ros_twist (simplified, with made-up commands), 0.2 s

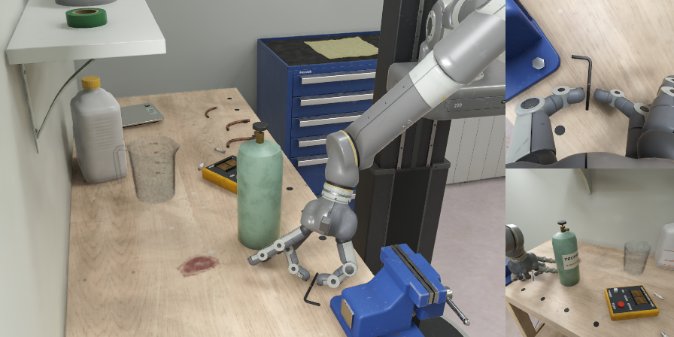R 338 -402 7, 29 -32 -90, -53 -84 12, 14, tips 0 -20 157, 30 123 158, 0 17 160, -30 119 162. Camera 1198 -700 737, -87 17 -46, 20 98 0

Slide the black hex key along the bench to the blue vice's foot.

twist: {linear: {x: 0.000, y: -0.001, z: 0.032}, angular: {x: 0.00, y: 0.00, z: 0.00}}
gripper: {position: 0.020}
thumb: {thumb_x: 0.000, thumb_y: -0.013, thumb_z: 0.001}
index: {index_x: 0.000, index_y: 0.004, index_z: -0.005}
middle: {middle_x: 0.000, middle_y: 0.006, middle_z: 0.000}
ring: {ring_x: 0.000, ring_y: 0.006, ring_z: -0.002}
